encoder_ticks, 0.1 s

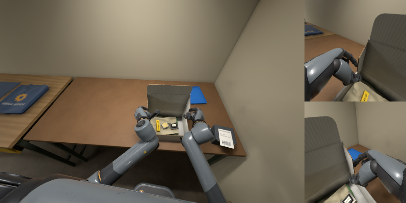R joints -11 12 -27 115 -27 -52 96, 541 -145 188, 52 46 -72, 70 -72 4, 16, tips 17 26 124, 26 73 124, 6 44 74, -13 40 66. L joints -5 15 -43 111 -42 -72 123, 518 96 187, 60 -33 -73, -51 -86 -3, 13, tips 17 -27 124, 25 -68 124, 6 -44 75, -13 -40 66. Torso joints 833. Base. Head 9 49. Camera 127 12 745, 65 10 -75, 15 -99 0
1918,2185,1739,3357,1736,1457,3143,16,17,26,124,26,73,124,6,44,74,-13,40,66,1996,2219,1559,3315,1565,1227,3450,13,17,-27,124,25,-68,124,6,-44,75,-13,-40,66,833,0,0,2048,2146,2603

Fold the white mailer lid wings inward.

1913,2185,1739,3357,1732,1464,3146,13,17,26,124,25,66,125,6,44,75,-13,40,66,1994,2224,1557,3317,1565,1227,3453,11,17,-26,124,26,-64,123,6,-44,75,-13,-40,66,833,0,0,2048,2147,2603
